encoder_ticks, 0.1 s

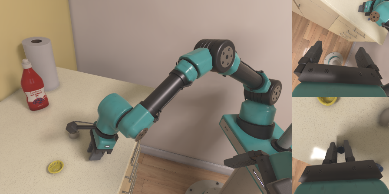R joints -25 63 64 -32 42 -152, 820 57 24, 36 10 -93, 25 -97 0, 22. L joints -1 2 115 2 31 172, 528 323 243, 54 -31 -78, -12 -95 30, 94. Camera 761 458 567, -18 -78 -60, -98 14 11
1769,2770,2779,1683,2530,323,22,2035,2072,3354,2070,2395,4010,94

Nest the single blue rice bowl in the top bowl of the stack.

1767,2760,2775,1691,2543,315,20,2035,2072,3354,2070,2395,4010,94
